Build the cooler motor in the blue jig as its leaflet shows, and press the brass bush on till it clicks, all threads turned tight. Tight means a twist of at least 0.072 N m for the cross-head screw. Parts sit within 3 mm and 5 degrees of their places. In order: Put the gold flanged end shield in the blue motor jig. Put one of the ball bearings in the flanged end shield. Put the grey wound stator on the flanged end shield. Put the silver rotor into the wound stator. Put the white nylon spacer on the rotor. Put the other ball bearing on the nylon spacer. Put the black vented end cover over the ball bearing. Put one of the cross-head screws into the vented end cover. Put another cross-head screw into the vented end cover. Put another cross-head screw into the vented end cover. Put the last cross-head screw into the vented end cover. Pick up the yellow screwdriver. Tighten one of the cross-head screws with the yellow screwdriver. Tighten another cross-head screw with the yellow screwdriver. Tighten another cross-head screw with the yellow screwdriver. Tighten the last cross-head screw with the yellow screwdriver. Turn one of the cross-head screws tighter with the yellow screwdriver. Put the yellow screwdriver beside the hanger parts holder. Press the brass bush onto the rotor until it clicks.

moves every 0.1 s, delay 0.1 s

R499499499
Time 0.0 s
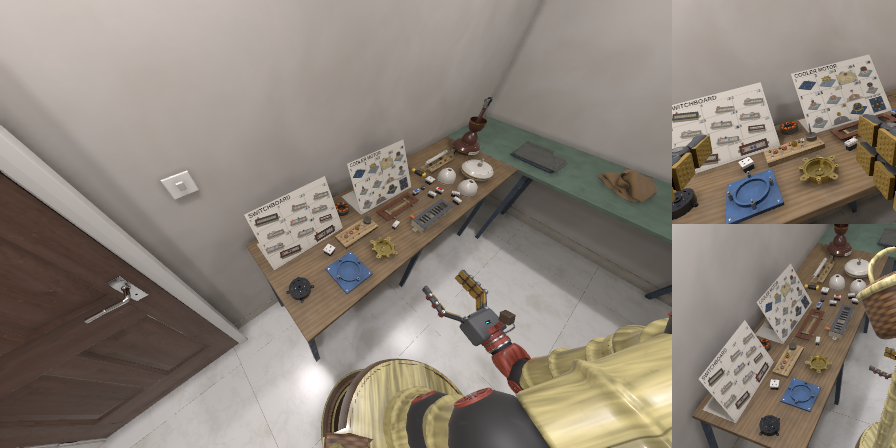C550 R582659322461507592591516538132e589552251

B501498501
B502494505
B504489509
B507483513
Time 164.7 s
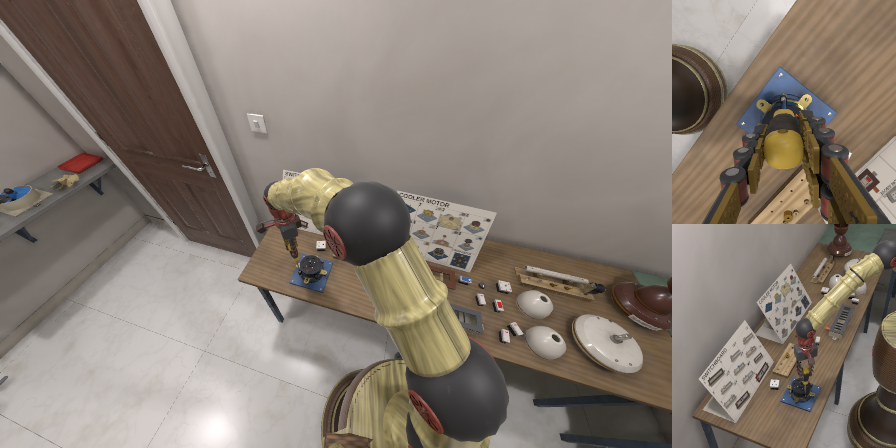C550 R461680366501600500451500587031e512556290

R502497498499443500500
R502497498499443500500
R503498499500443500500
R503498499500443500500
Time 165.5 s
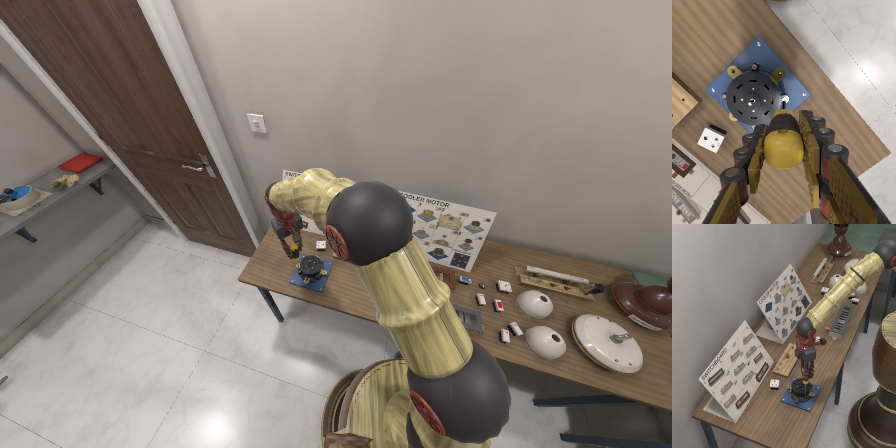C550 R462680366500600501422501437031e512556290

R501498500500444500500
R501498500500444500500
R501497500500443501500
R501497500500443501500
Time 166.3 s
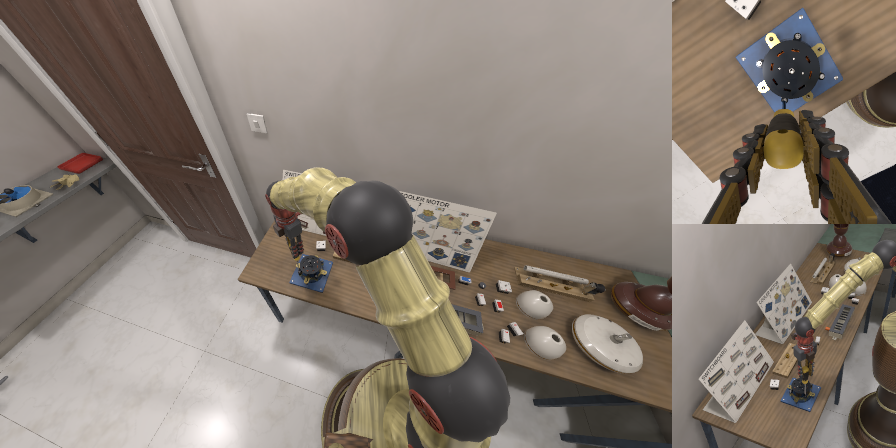C550 R461680367500600500566500425031e512556291

R501503499
R501503499500500500500
hold
hold
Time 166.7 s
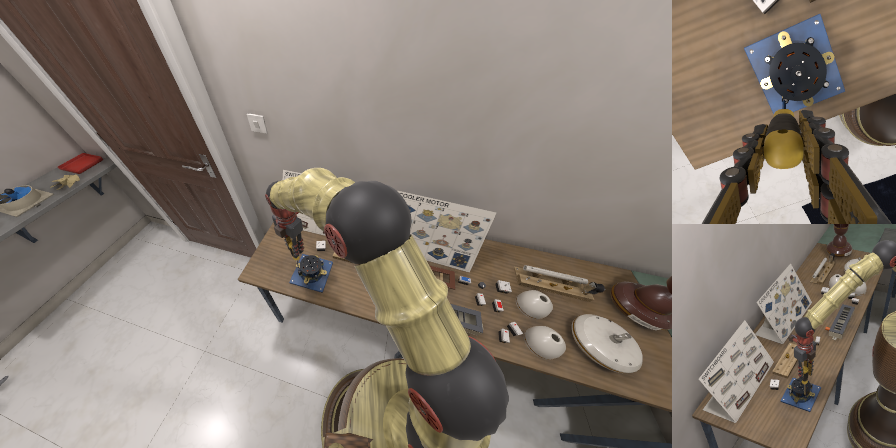C550 R461681367500600500580501440031e512556292

R502497498
R502492498
hold
R501494498
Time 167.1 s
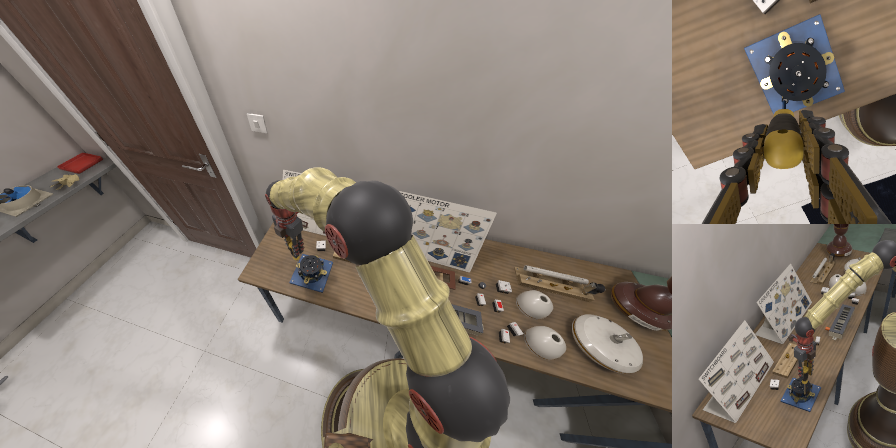C550 R461680367500600501580501440031e512556290

hold
hold
hold
R502501499
R502504498
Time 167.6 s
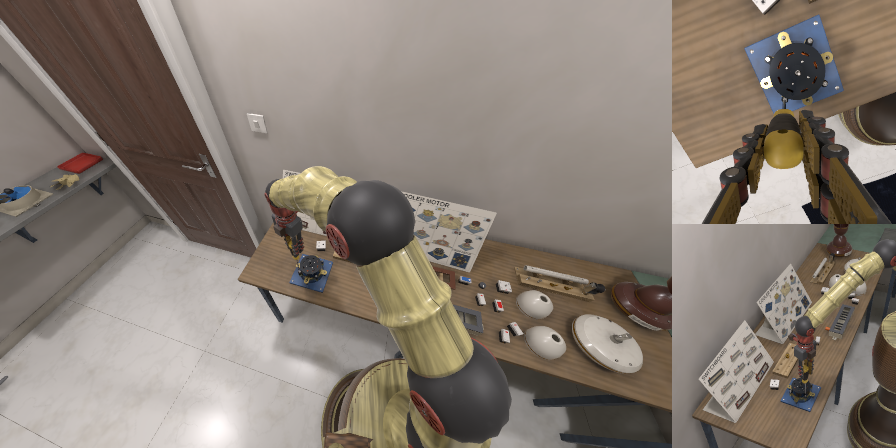C550 R461679367500600501580501439031e512555290

R502505498
R501503498
R501501499
hold
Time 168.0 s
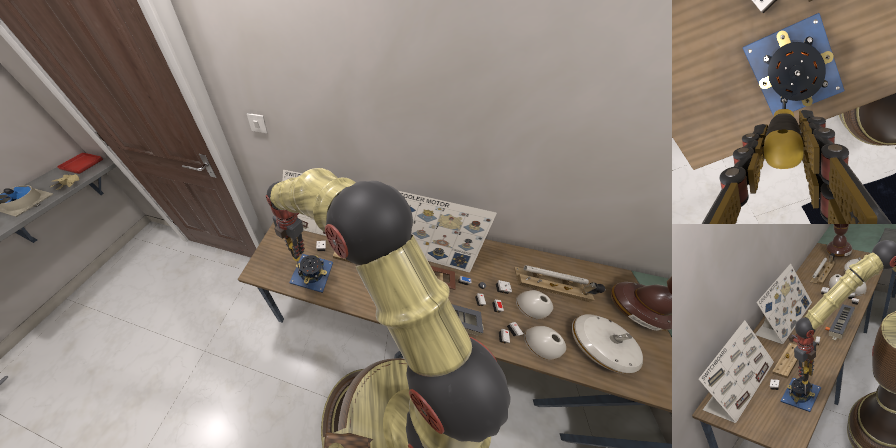C550 R462681366500600500579501439031e512556291

hold
R501500498501524500500
R501501498501548500500
R501501498500557500500
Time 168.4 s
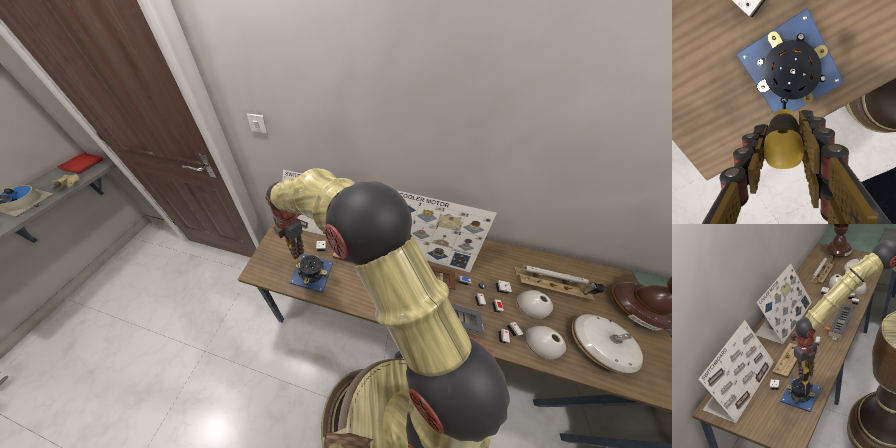C550 R461681366500600501562500422031e512556291

R501501499500558500500
R501501498500558500500
R501501498501557500500
R501501498501557500500
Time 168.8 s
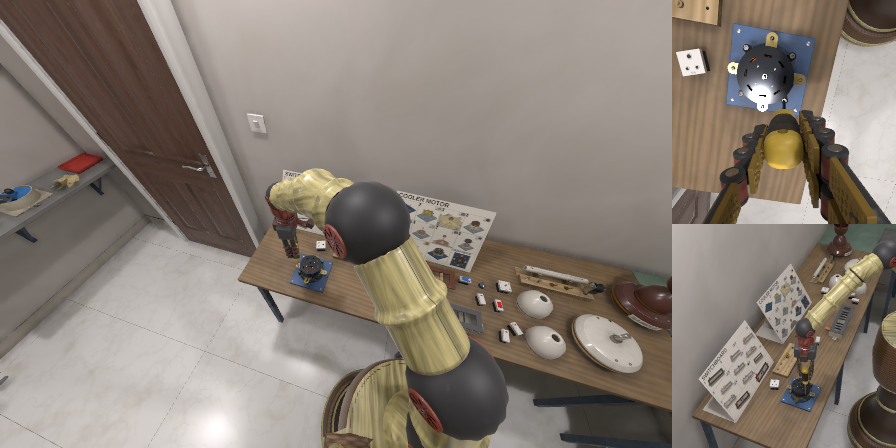C550 R461681366500600500481500402031e512556291

R501501498501554500500
R501501499501534500500
R501501499501512500500
hold
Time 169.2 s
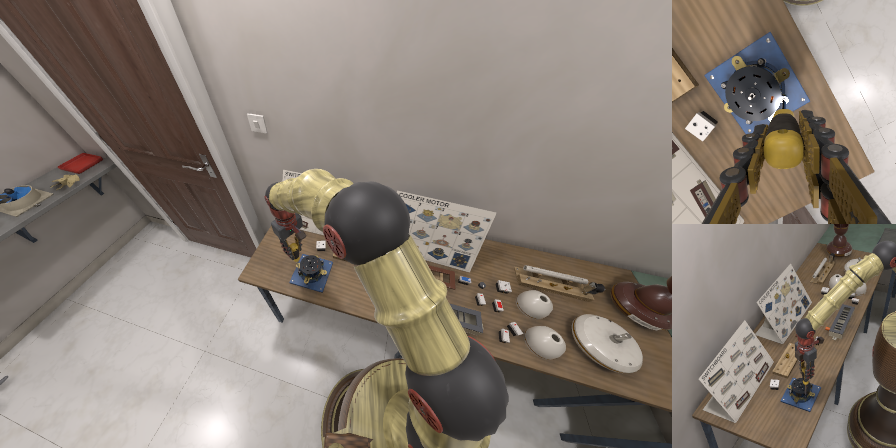C550 R461681366501600500427500431031e511556291

hold
R501501499501522500500
R500500499501543500500
R500500499501550500500
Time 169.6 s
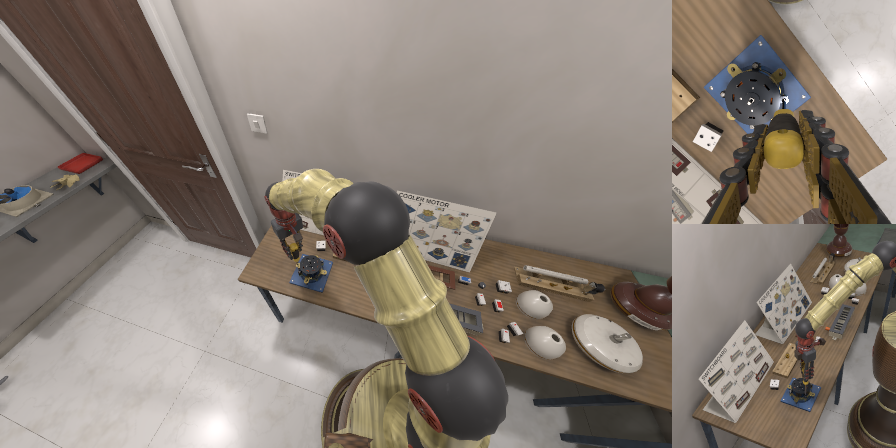C550 R461681366501600499414500450031e511557292

R500500499501551500500
R501500499501552500500
R501500499501551500500
R501500499501551500500
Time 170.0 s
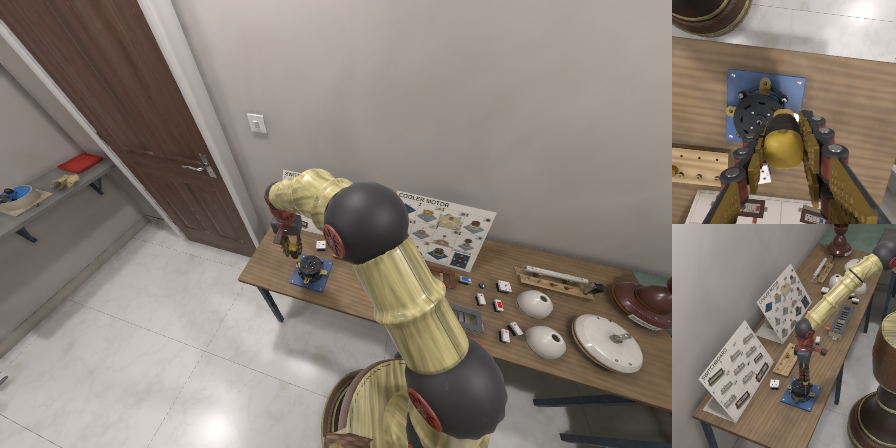C550 R461681366500600499403501524031e511557292

R500500500501551500500
R500500500501551500500
R501500500501551500500
R501500500501551500500
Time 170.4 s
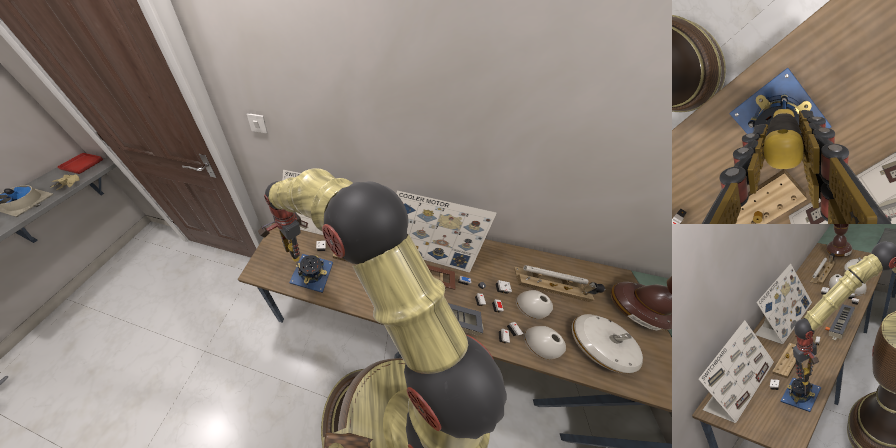C550 R460681366500600499447501585031e511557292

R501500500501552500500
R501500500501552500500
R502500499501551500500
R502500499501551500500
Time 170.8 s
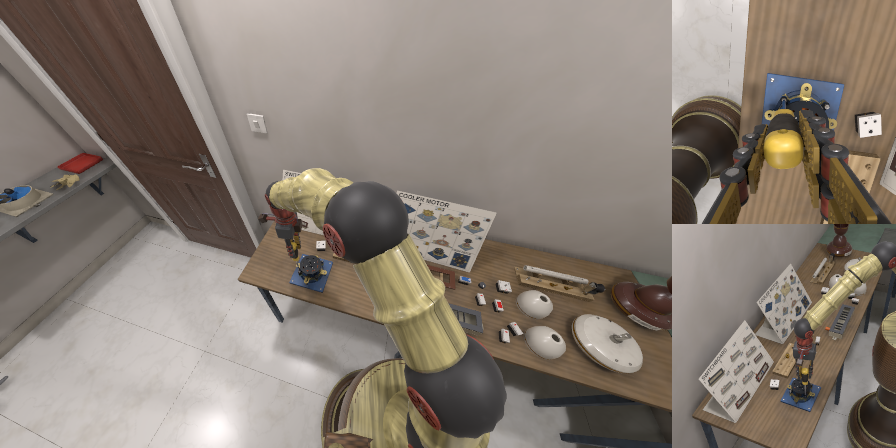C550 R461681367500600499521501598031e511557292

R502500499501547500500
R501497499500526500500
R501495499500500500500
R501495499500473500500
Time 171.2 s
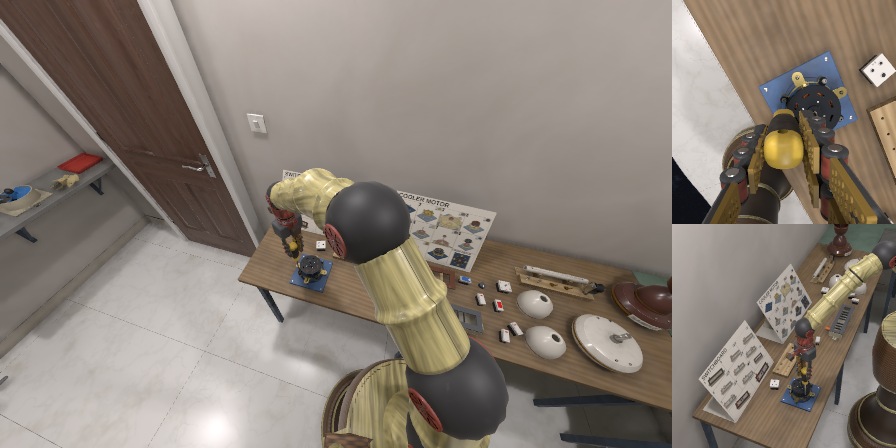C550 R461681367499600499566501575031e512557291

R501496498500453500500
R500498498500445500500
R500498498500443501500
R501498498500443501500
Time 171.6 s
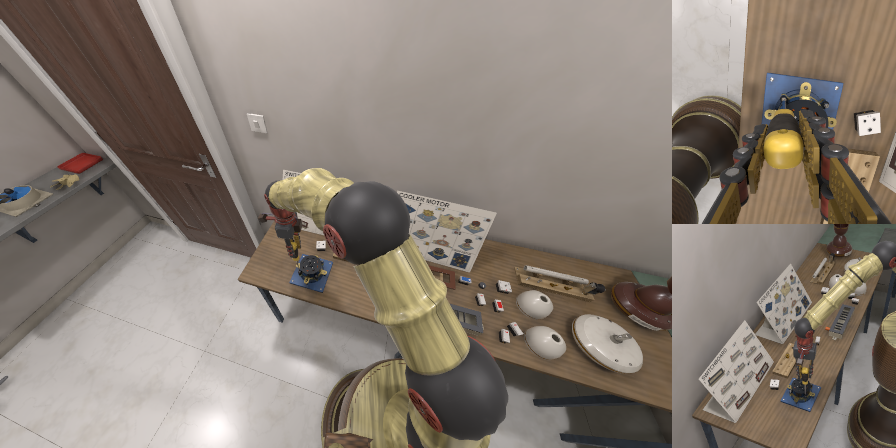C550 R461681366500600499502501600031e512556291

R502498498500444500500
R502498498500444500500
R501497498500443500500
R501498498500443500500
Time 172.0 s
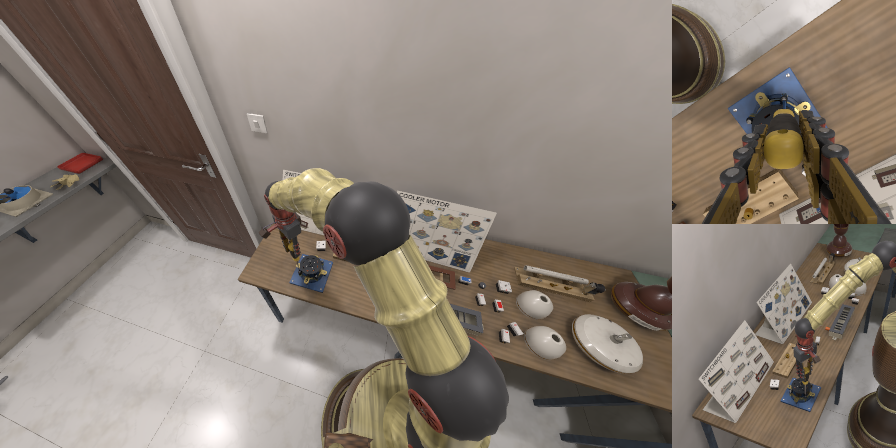C550 R461681366500600499425501566031e512556291

R501498498500443501500
R502498498500443501500
R502497499500443500500
R502497499500443500500
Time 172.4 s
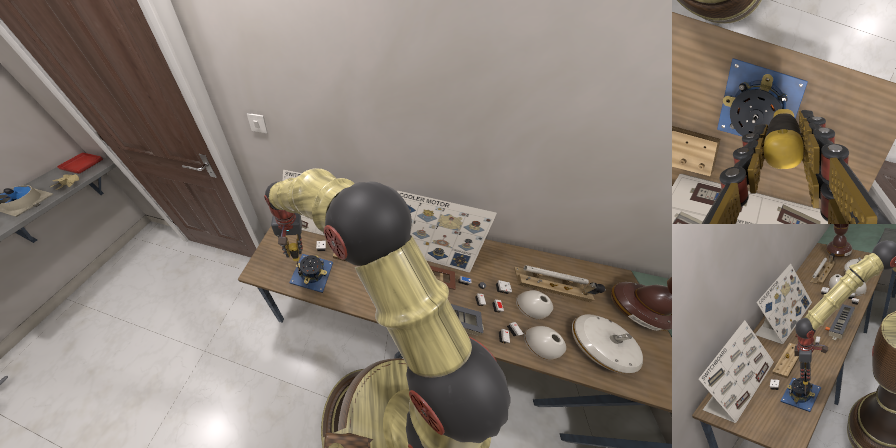C550 R461681366500600500401500486031e512556291

R502498499500443500500
R502498499500444500500
R502498499500444500500
R502498500500443501500
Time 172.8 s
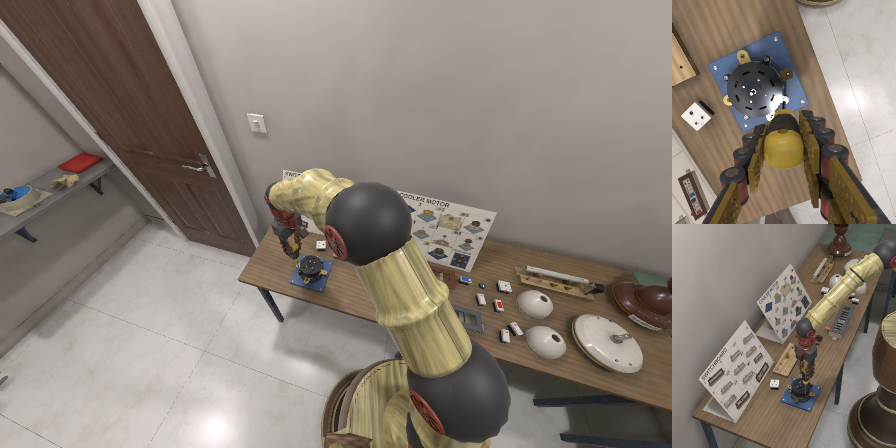C550 R461681366501600500446500416031e512556290

R502498500500443501500
R501498500500443501500
R501498499500443500500
R501498499501443500500
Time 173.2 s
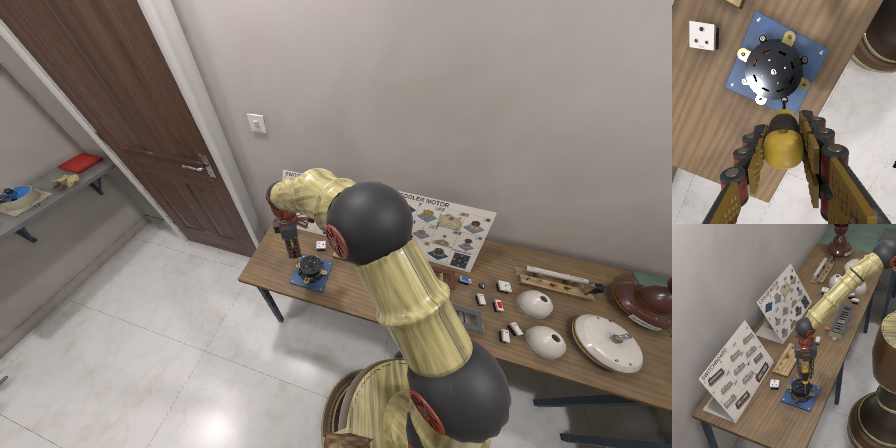C550 R462681366500600500530500405031e512556291

R500498500501447501500
R501500499500467501500
R501502499
hold
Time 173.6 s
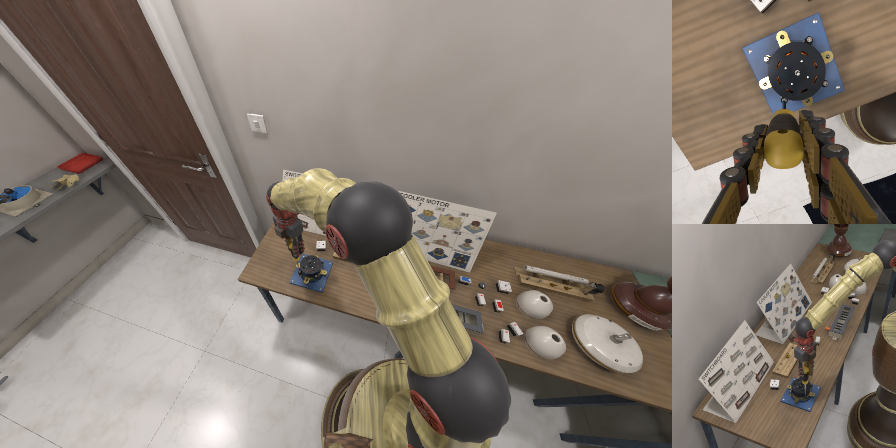C550 R462681367499600500580501439031e512556291

R501500499
Re494498508
Re494498508
hold
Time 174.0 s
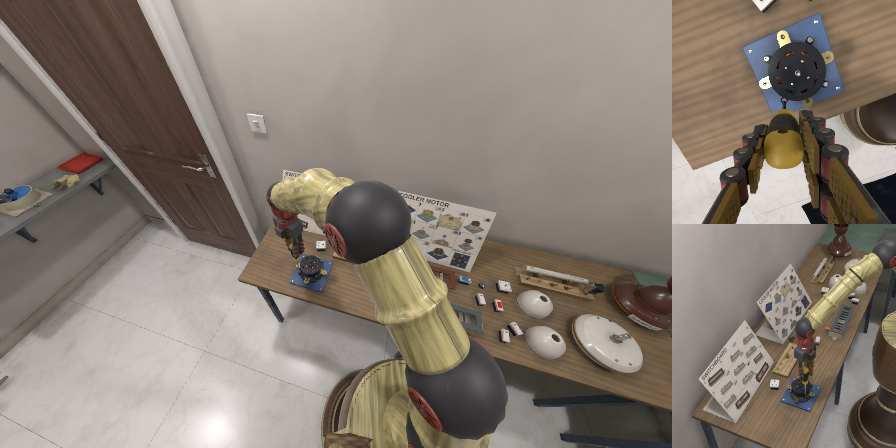C550 R461681367500600500580500439031e512556292

R501500498501504500500
R501500498501524500500
R502500498500546500500
R502500498500556500500
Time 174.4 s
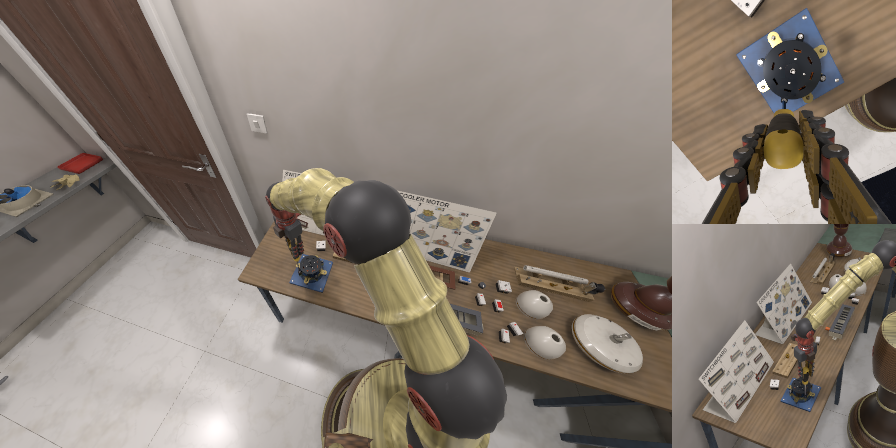C550 R461681367500600500562500422031e512556292

R501500498500559500500
R501500498501559500500
R501500498501559500500
R500500498501559500500
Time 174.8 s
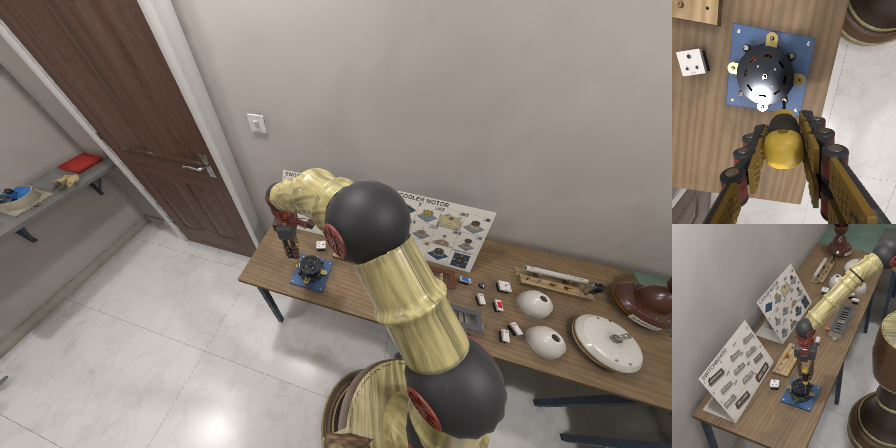C550 R461681366500600500480500402031e512556291

R500500498500558500500
R500500499501558500500
R501500499501559500500
R501500499501559500500
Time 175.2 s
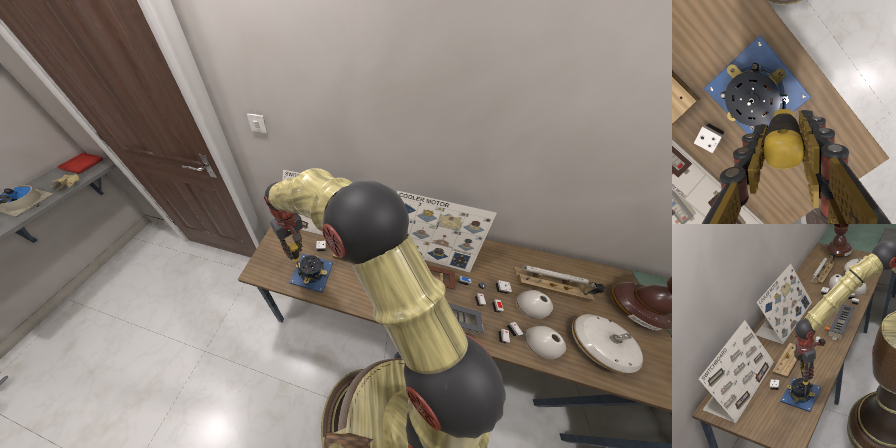C550 R461682366501600499412501452031e511556292

R501500499501559500500
R500500499501559500500
R500500499501559500500
R501500499501558500500
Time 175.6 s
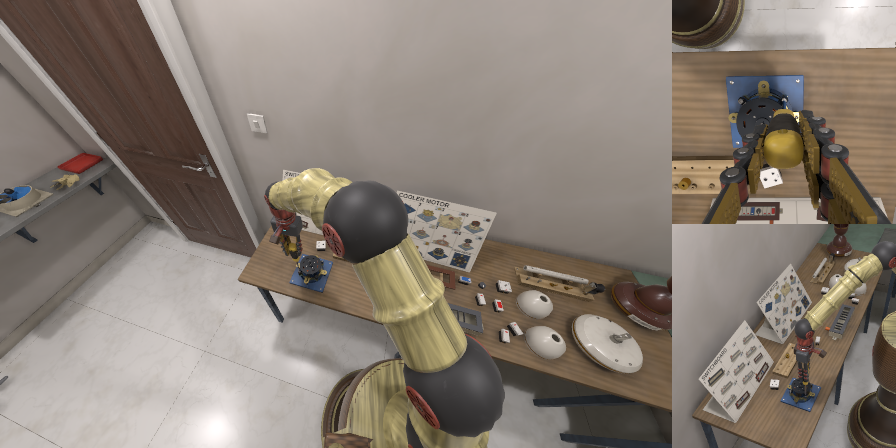C550 R461682366500600499407501538031e511557292

R501500499501558500500
R501500500501559500500
R501500500501559500500
R501500500501559500500
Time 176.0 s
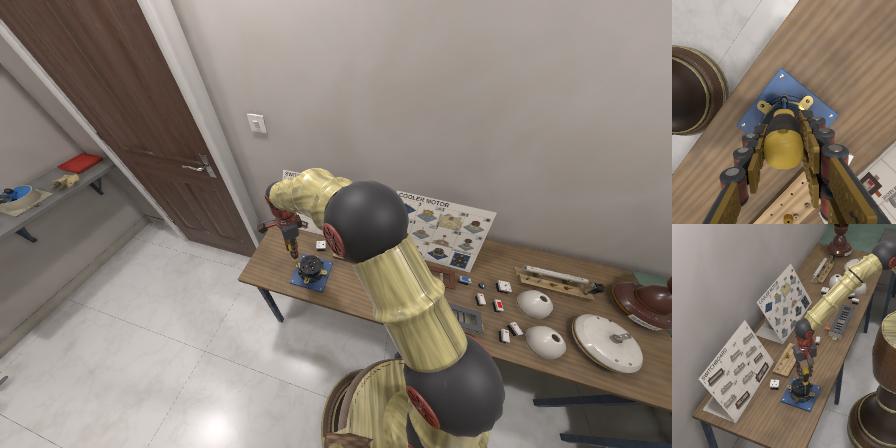C550 R461682366500600499460501591031e511557292

R501500500501559500500
R502500500500559500500
R502500499500554500500
R502497499501530500500
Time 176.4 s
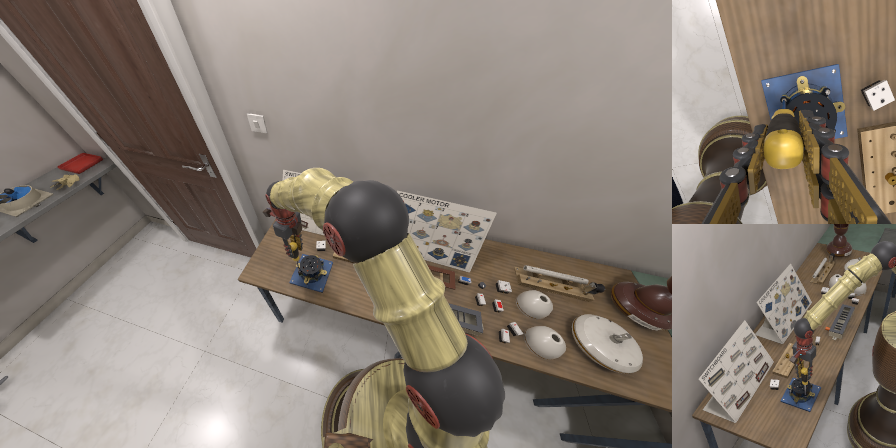C550 R461682367499600499554502584031e511557292

R501495498501502500500
R500495498500474500500
R500497498500453500500
R501498498500445500500
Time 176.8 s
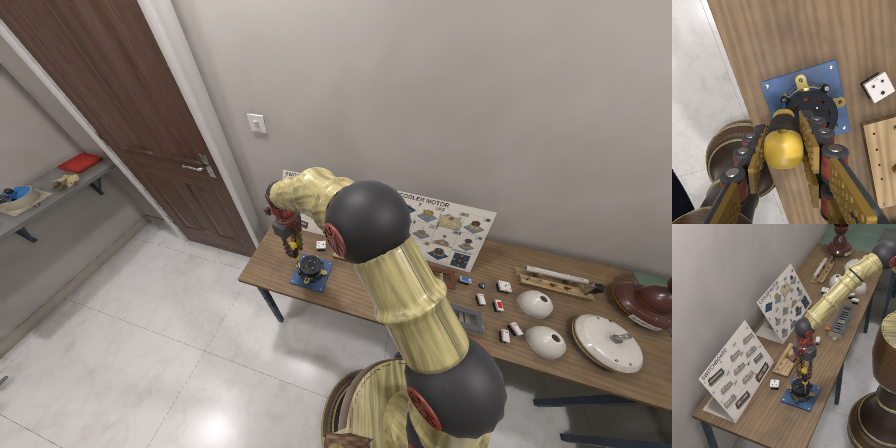C550 R461681367499600499543501590031e512556291

R501498498500443501500
R501497498500443501500
R502498498500443500500
R501498498500443500500
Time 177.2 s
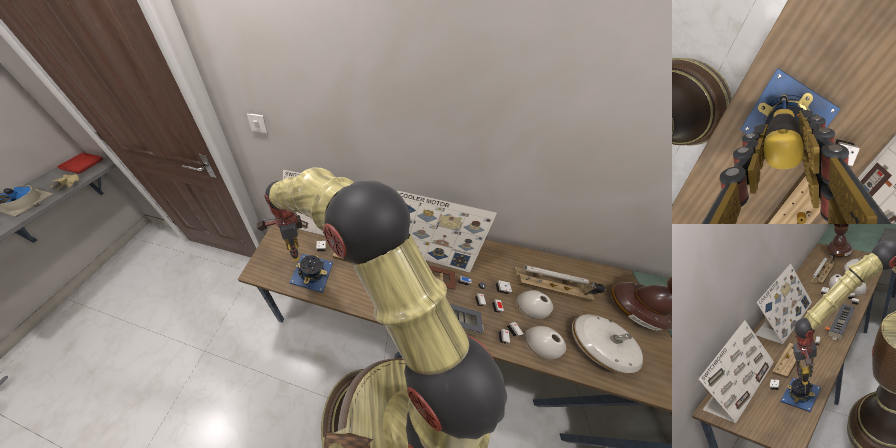C550 R461681366500600499460501592031e512556291

R501498498500444500500
R501498498500444501500
R502498498500443501500
R503498498500443500500
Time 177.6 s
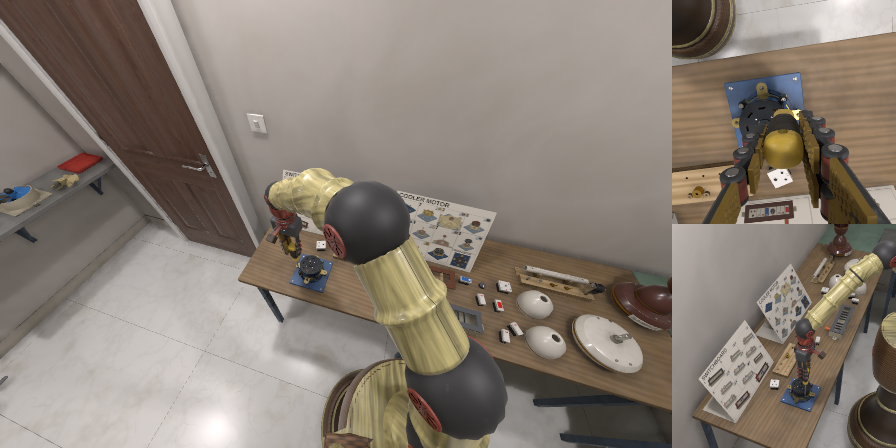C550 R461681366500600499404500529031e512556291

R502498498500443500500
R501498499500443500500
R502498499500443500500
R502498499500443500500
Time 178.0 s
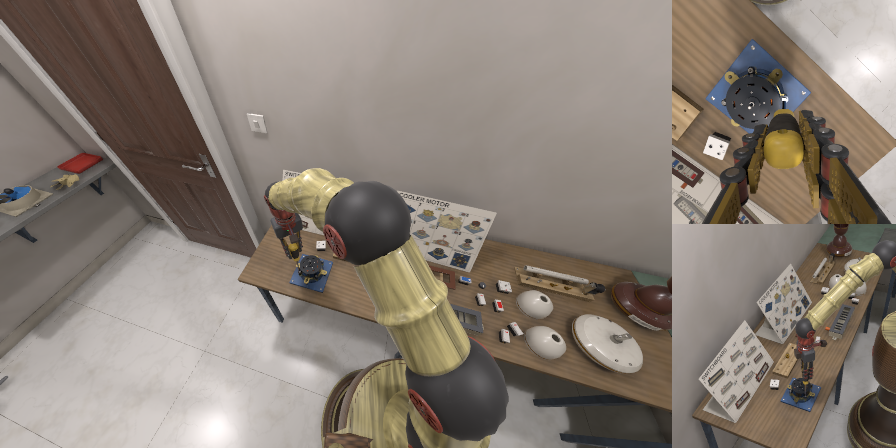C550 R461681366501600500416500446031e512556291

R502498499500443501500
R502498500500443501500
R502498500500444500500
R501498500500444500500
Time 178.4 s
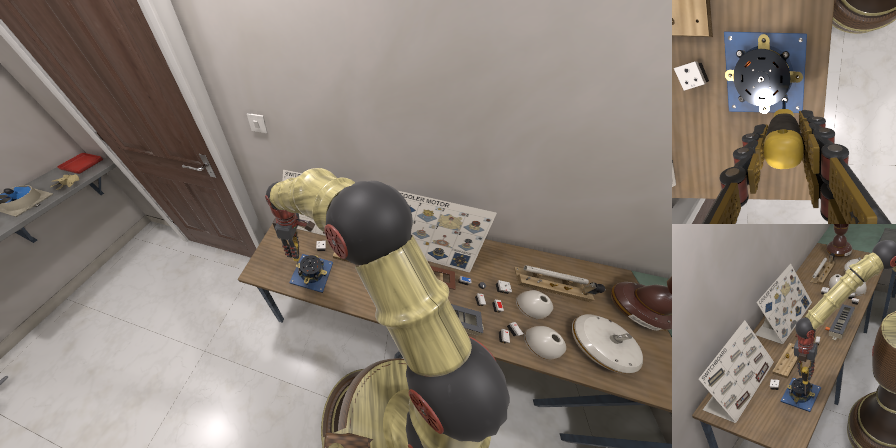C550 R462681366500600500477500403031e512556291

R501498499500443501500
R501498499500443501500
R501498499501447501500
R501500499501467500500
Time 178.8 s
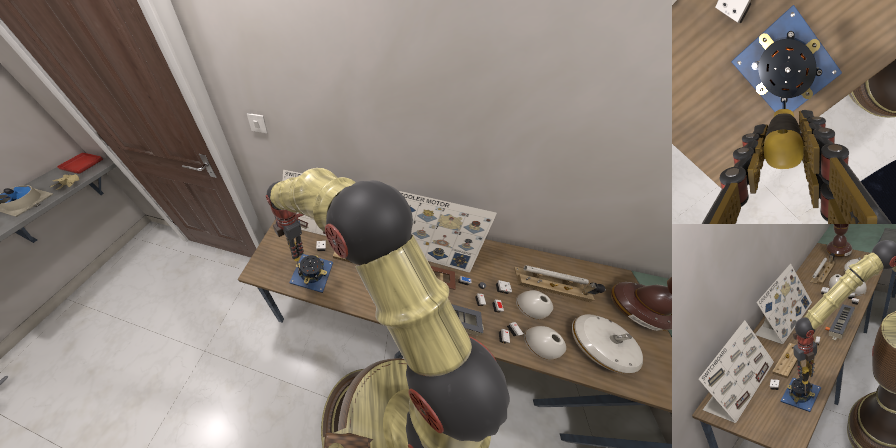C550 R462681366500600500566500425031e512556291

R501502499500488500500
hold
R501500499
hold
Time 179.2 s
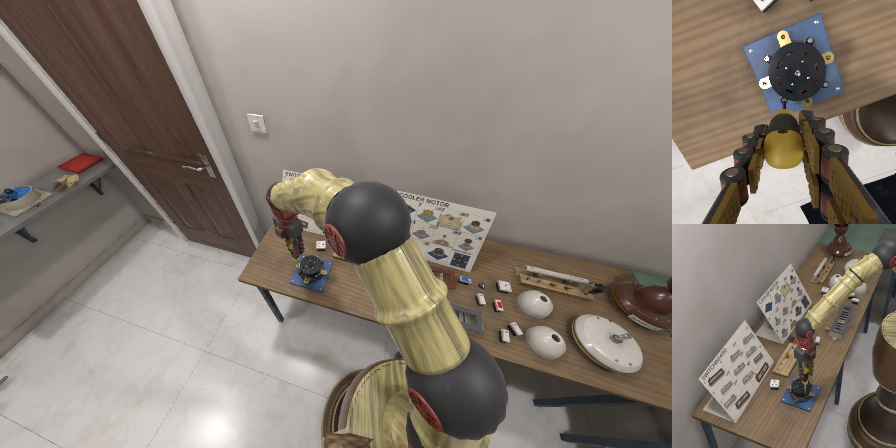C550 R461682367500600500580500440031e512556291

hold
R501500498501525500500
R501500498501549500500
R501500498500558500500
R501500498500559500500
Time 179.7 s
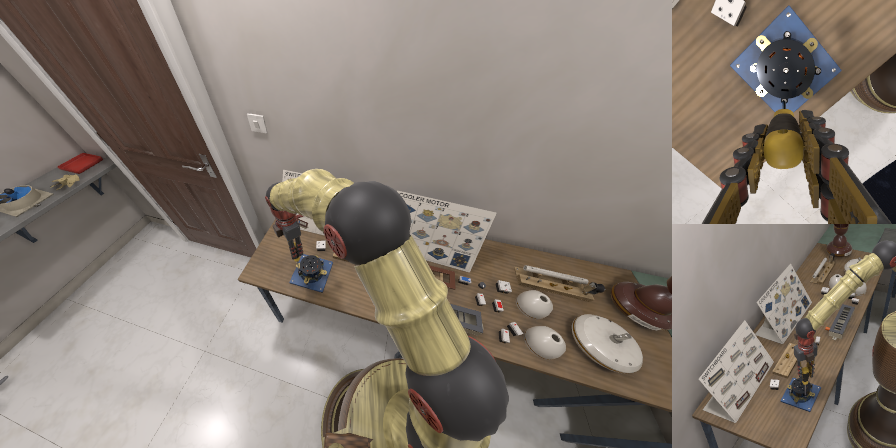C550 R461682367500600501554500416031e512556291

R501500498500559500500
R501500498501559500500
R501500498501559500500
R501500498501558500500
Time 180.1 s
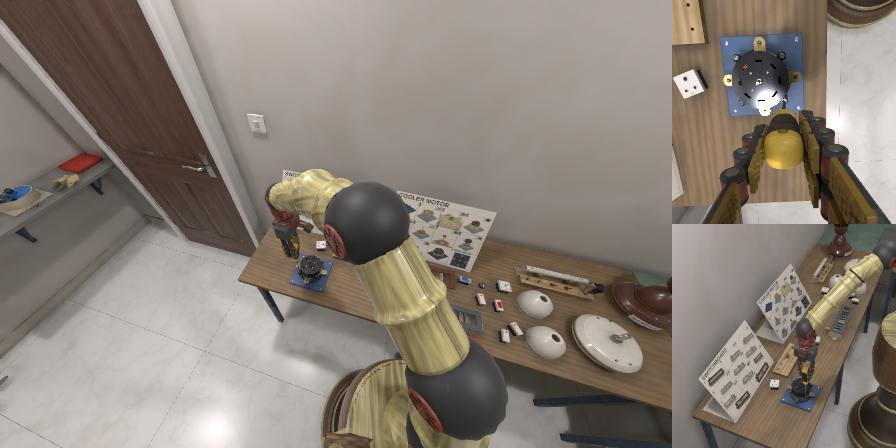C550 R461682366501600500459500409031e511556291

R500500499501558500500
R500500499501559500500
R500500499501559500500
R501500499501559500500
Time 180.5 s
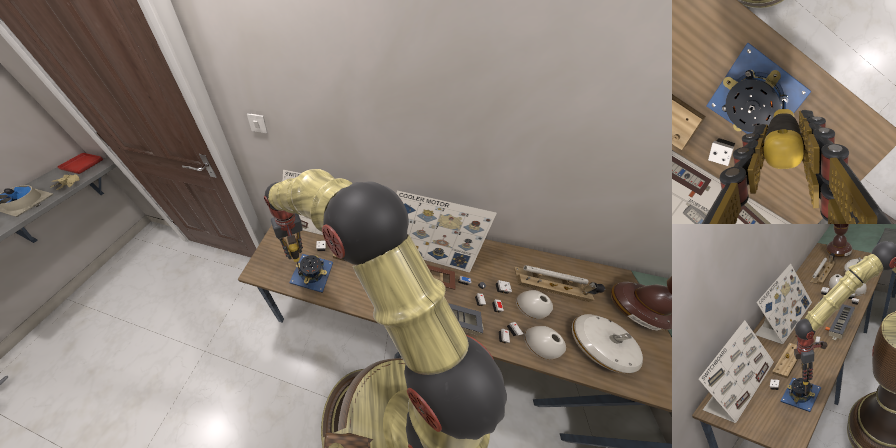C550 R461682366501600499404501473031e511557292

R501500499501559500500
R501500500501559500500
R500500500501559500500
R501500500501559499500
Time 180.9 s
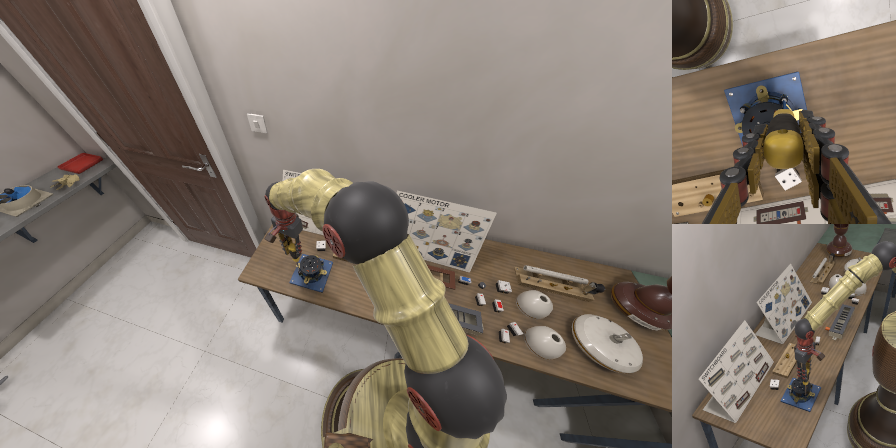C550 R461682366500600499418501557031e511557292

R501500500501558499500
R501500500501558500500
R502500499501559500500
R502500499501559500500
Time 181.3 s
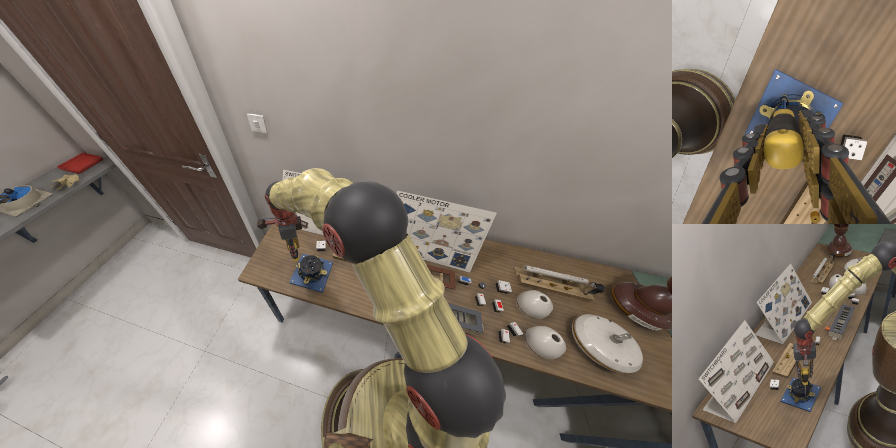C550 R461682367500600499491501600031e511557292

R502500500501559500500
R501500500500554499500
R501497500500531499500
R501495499501502500500
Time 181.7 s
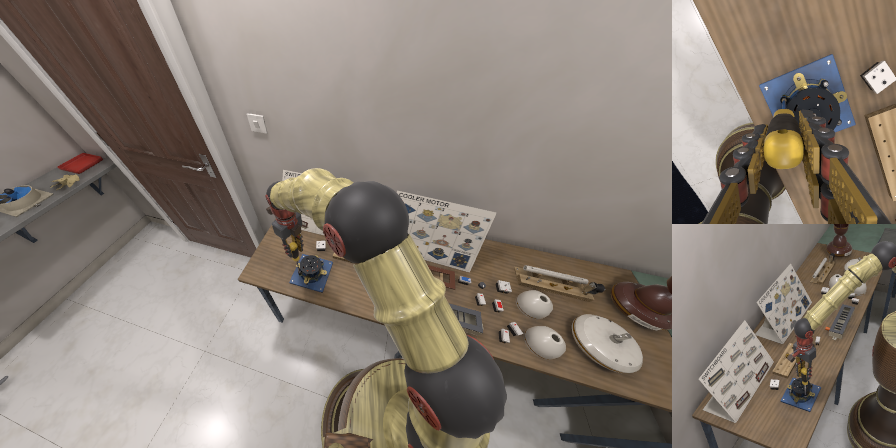C550 R461682367499600499565501576031e511557292

R501495498501473501500
R501496498500453501500
R501498498500445500500
R500498499500444500500
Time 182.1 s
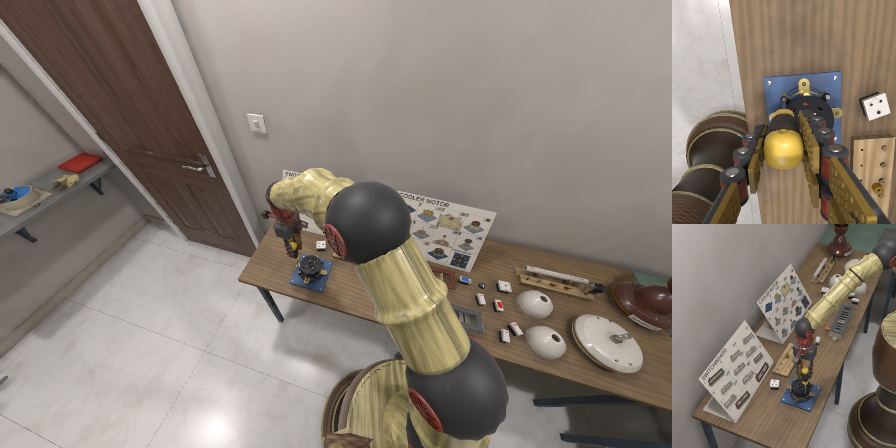C550 R461681367499600499523501597031e512556291

R501498498500444500500
R501498497500443501500
R501498497500443501500
R502497498500443500500
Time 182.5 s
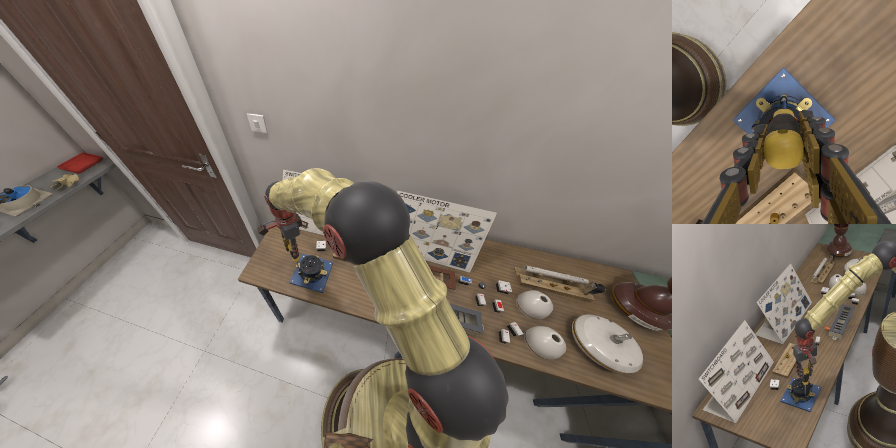C550 R461681366500600499441500581031e512556291

R502497499500443500500
R501498499500443500500
R502498498500443500500
R502498498500443500500
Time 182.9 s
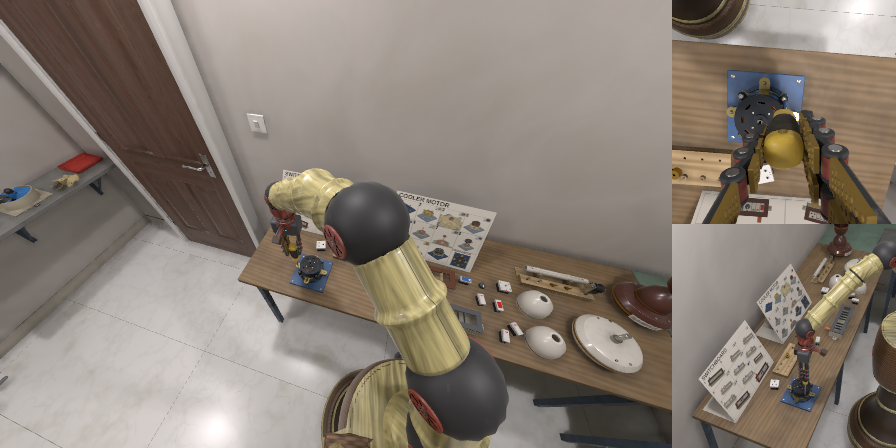C550 R461681366501600500400501507031e512556291

R502498499500444501500
R502498499500444501500
R502498499500443500500
R502497499500443500500
